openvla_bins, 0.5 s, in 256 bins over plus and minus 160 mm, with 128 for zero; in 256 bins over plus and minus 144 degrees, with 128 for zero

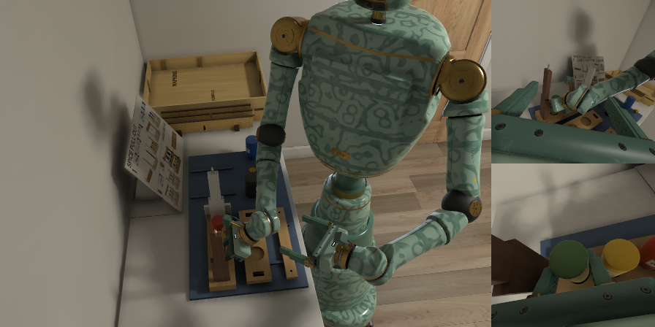R -87 291 1357, -69 56 46, -9 -69 71, 43. L 132 185 1121, -83 -28 48, 55 -59 59, 110. Base. Camera 1250, -3 -71 -70

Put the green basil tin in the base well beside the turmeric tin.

128 136 135 128 128 128 76 128 128 128 128 128 128 255 128 128 128
